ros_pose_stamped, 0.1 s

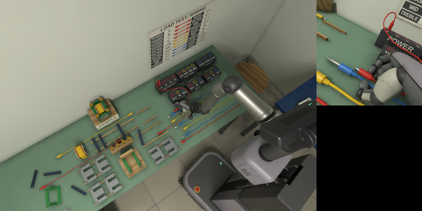R 527 -27 2, 20 45 -87, 98 -16 14, 10, tips 14 24 90, 15 56 92, 5 36 62, -8 33 55. Base. Camera 232 446 1329, 28 -28 -92, -69 -72 1
pose: {position: {x: 0.5272, y: -0.0269, z: 0.0018}, orientation: {x: -0.724, y: -0.639, z: -0.234, w: 0.107}}
gripper: {position: 0.0098}
thumb: {thumb_x: 0.0144, thumb_y: 0.0236, thumb_z: 0.0902}
index: {index_x: 0.0145, index_y: 0.0556, index_z: 0.0917}
middle: {middle_x: 0.0054, middle_y: 0.0363, middle_z: 0.0619}
ring: {ring_x: -0.0084, ring_y: 0.0335, ring_z: 0.0550}
base: {forward: 0.0000, left: 0.0000, turn_left: 0.000}

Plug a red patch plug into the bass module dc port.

pose: {position: {x: 0.5246, y: -0.0265, z: -0.0020}, orientation: {x: -0.733, y: -0.631, z: -0.206, w: 0.144}}
gripper: {position: 0.0102}
thumb: {thumb_x: 0.0145, thumb_y: 0.0234, thumb_z: 0.0903}
index: {index_x: 0.0145, index_y: 0.0563, index_z: 0.0910}
middle: {middle_x: 0.0054, middle_y: 0.0363, middle_z: 0.0620}
ring: {ring_x: -0.0084, ring_y: 0.0334, ring_z: 0.0551}
base: {forward: -0.0001, left: 0.0001, turn_left: 0.000}
